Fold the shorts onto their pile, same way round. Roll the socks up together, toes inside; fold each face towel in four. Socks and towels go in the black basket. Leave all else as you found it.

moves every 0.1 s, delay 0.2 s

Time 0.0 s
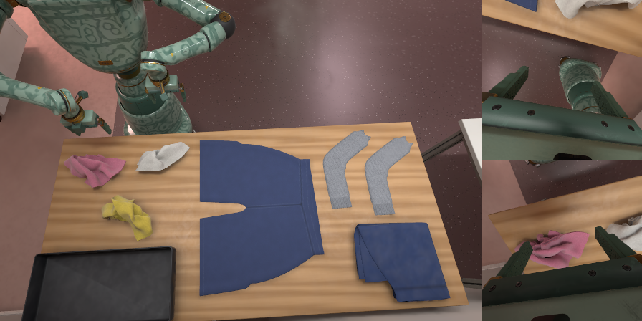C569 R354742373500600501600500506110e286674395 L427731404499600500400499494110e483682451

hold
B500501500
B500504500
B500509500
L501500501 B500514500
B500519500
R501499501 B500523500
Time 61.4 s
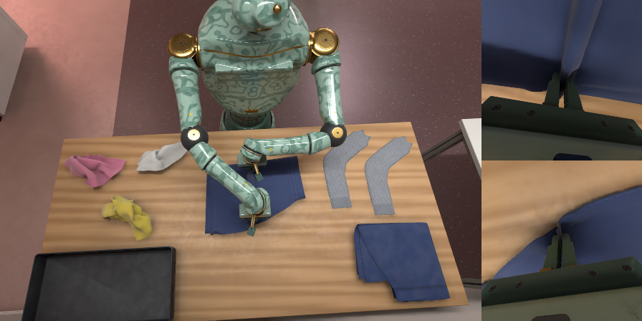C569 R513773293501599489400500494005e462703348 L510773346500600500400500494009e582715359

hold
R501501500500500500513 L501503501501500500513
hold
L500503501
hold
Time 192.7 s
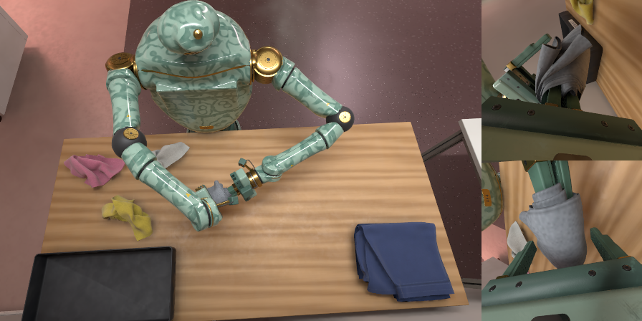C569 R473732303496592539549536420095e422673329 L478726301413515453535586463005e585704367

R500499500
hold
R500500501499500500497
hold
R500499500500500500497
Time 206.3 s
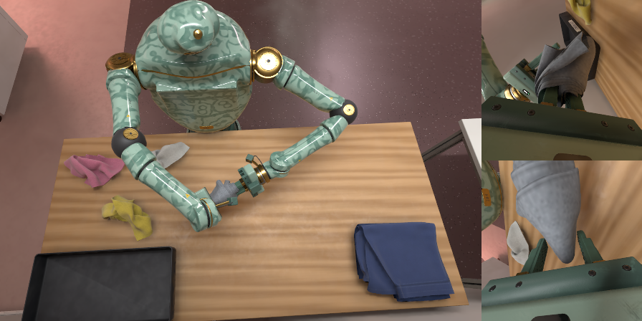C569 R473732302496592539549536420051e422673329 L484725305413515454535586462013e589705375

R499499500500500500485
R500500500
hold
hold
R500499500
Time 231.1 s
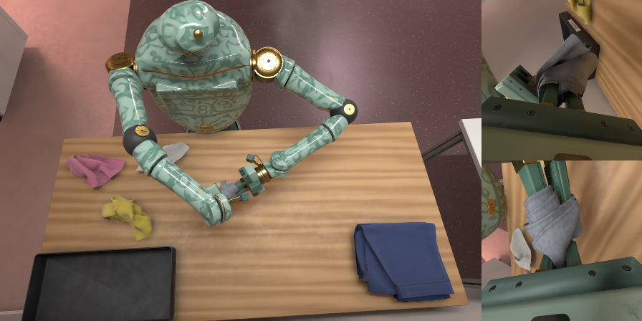C569 R481731306496592539548536420013e429674332 L485725305413515453535586462013e590705375

L502499502
L503499502
L504499503
L505499503
L505498503
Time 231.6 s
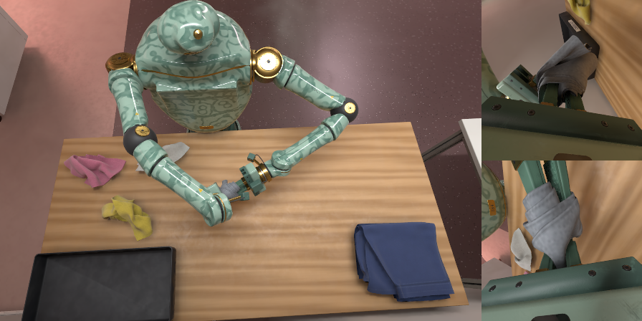C569 R482731306496592539549536420013e429674332 L486725306413515453535586462013e590705376

L505499503
L504499502
hold
hold
hold
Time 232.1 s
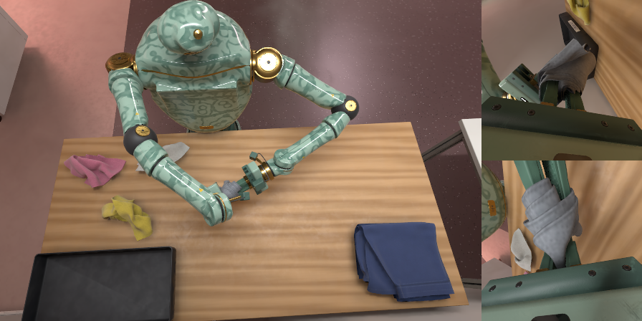C569 R482731306496592539549536420012e429674332 L488724307413515453535586462013e591705379

L500500500500500500496
hold
L500500500497500498500
L500500500494500496500
hold
hold
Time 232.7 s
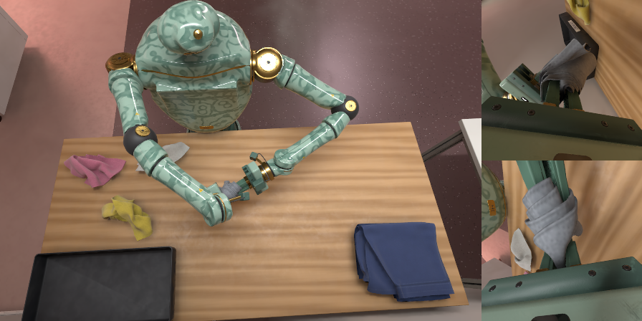C569 R482731306496592539549536420012e429674332 L488724307413515453536585461009e591705379

L500500501500500500504
hold
hold
L500499500500500500497
hold
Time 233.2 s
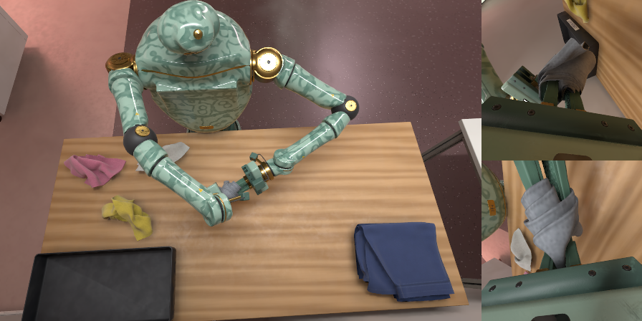C569 R482731306496592539549536420012e429674332 L488724307413515453538582457012e591705379

hold
hold
L501500501498500499500
L501500501497501498500
L502499501496501497500
L502499502494501497500
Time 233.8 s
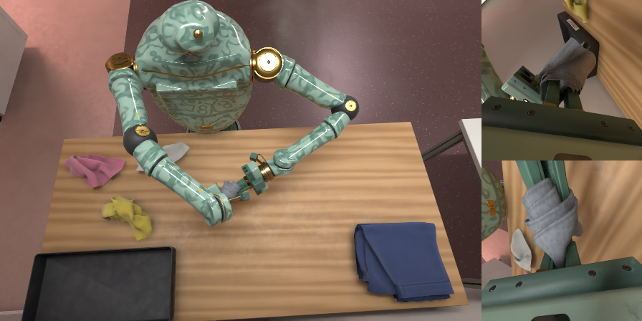C569 R481731306496592539548536420012e429674332 L488724307413515453538582456009e591705379

L503499502493501497500
L503500502494501496500
R499499500 L504499502495501496500
L504499503495501497500
L504499503495501498500
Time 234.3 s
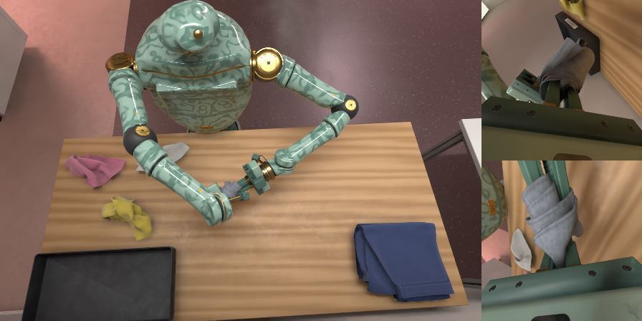C569 R482731306496592539549536420012e429674332 L489724307413515453541574447009e592706380

L505499503495500498500
L505498504496500497500
L505498504496501497500
L504498503496501498500
L503499502
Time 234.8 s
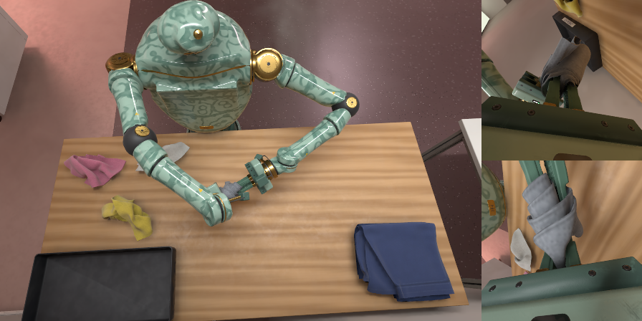C569 R481731306496592539549536420012e429673332 L491724309413516453544567441008e593706383

hold
hold
L500500501
hold
hold
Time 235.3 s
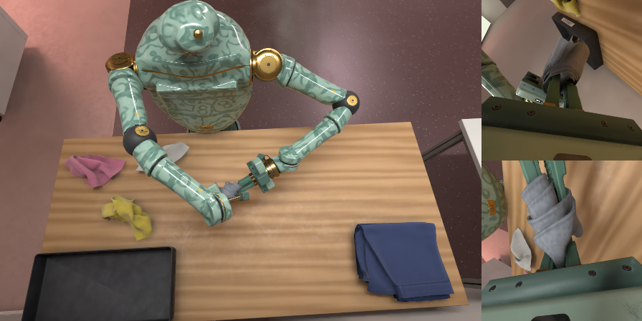C569 R481731306496592539549536420012e429673332 L492723309413516453545564438008e593706384

L500499501
hold
L502499502
L504499503
L507498504e503497507
L508497505e504496509
L509498506e504498511
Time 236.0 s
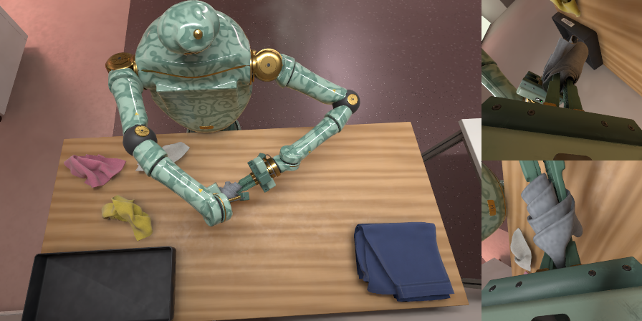C569 R481731306496592539549536420012e429673332 L494723310413516453545564438008e594706386

L508498506499501500500e503499510
L508498505e503498509
L508498505500500500500e503498509
L509498505
L509498505
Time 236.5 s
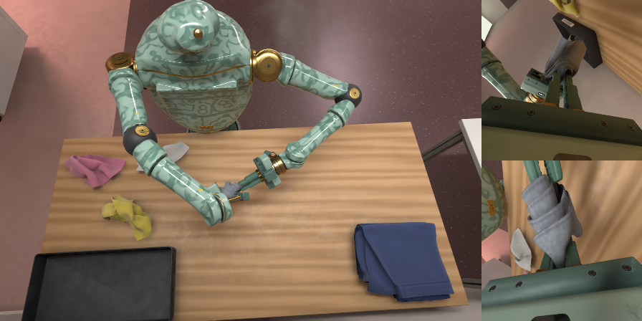C569 R481731306496592539549536420012e429673332 L498722313413515453545564437008e596705391

L508497506
L508497506
L508498505
L508498505
L508498505
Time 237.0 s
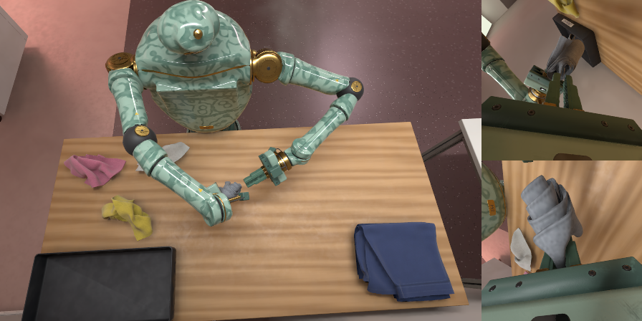C569 R481731306496592539549536420012e429673332 L503721315413515453545564438008e597703396

L508498505e501498508
L507498504e501500508
L504499503e500500504
Le500501502
hold
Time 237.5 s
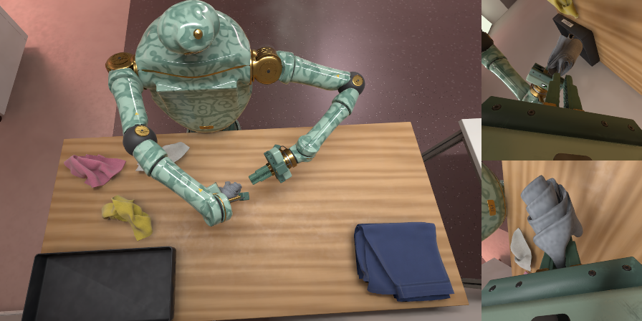C569 R481731306496592539549536420012e429673332 L507721317413515453545564438008e598701401

L500500501
hold
hold
hold
B499498507
B499496519
